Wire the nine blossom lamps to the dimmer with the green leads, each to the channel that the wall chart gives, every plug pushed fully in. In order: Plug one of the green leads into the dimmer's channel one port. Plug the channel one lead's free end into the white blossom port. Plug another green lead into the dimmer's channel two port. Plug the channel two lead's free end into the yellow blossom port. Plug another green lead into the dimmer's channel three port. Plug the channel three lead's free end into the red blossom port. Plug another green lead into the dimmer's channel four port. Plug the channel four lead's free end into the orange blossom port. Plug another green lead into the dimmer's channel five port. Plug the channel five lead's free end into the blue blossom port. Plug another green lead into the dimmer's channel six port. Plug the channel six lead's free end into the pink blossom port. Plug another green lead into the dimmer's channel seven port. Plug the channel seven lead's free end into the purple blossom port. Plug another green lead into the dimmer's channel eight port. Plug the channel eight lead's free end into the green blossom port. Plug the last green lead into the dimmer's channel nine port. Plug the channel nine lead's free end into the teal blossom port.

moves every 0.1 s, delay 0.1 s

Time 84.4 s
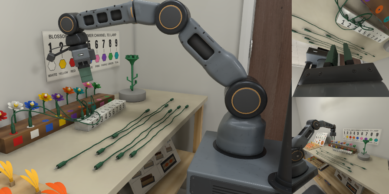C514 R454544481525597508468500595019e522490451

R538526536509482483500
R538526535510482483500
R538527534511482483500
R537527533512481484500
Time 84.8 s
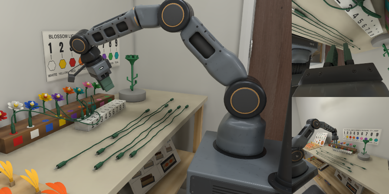C514 R471555496543586529445500583019e525488453

R537527533513481485500
R537527533514481486500
R537526533515481487500
R535523530515482489500
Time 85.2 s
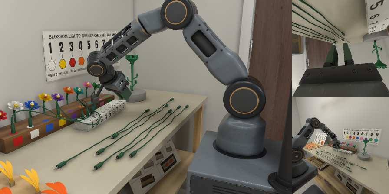C514 R486566510548568556424500565019e527486455

R531521526514483491500
R524518520512486493500
R514515512508491495500
R507511506
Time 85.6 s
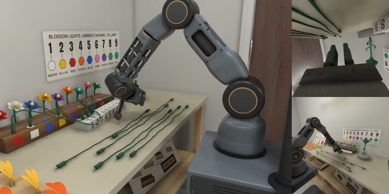C514 R498575520541549577412500547019e527487457

R503507502502498499500
R501504501
hold
R500500500
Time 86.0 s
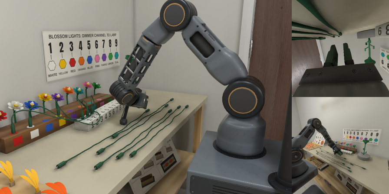C514 R499577521539547579410500544019e526488458

hold
hold
hold
R503501506
R506502513
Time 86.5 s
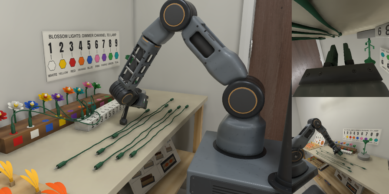C514 R500577521539547579410500544019e527488458

R509506521500501500500
R511509525
R510514521
R506516514
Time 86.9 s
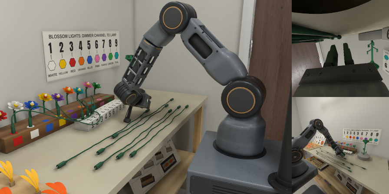C514 R504581531540547579411500545019e527491464

R502513507
R501509502
R501504500
hold
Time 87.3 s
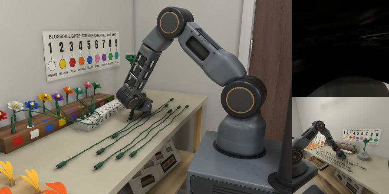C514 R505585532540547579411500545019e525493466

hold
R500501500499500500481
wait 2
R500501500500500500500
hold
